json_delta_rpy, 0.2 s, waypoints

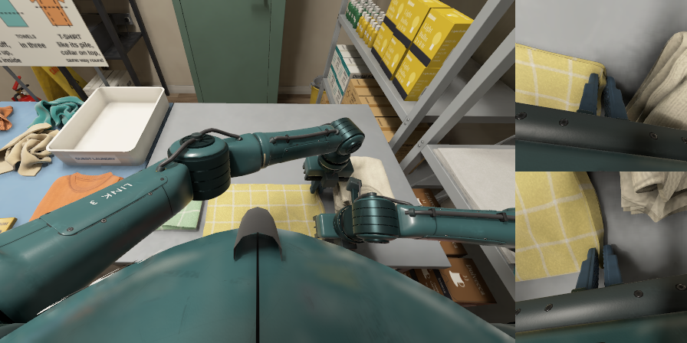R 306 -173 836, 29 6 -95, 2 -100 -6, 9. L 431 -171 834, 1 5 -100, 0 -100 -5, 10. Base. Head 0 53. Camera 103 0 1346, 61 0 -79, 0 -100 0

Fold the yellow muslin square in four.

{"right": {"position": {"x": 0.1, "y": -2.0, "z": -1.0}, "rotation": {"roll": -0.2, "pitch": 0.3, "yaw": -0.1}, "grip": 0.05}, "left": {"position": {"x": 0.1, "y": -0.9, "z": 1.0}, "rotation": {"roll": -0.5, "pitch": 0.5, "yaw": 0.0}, "grip": 0.05}}
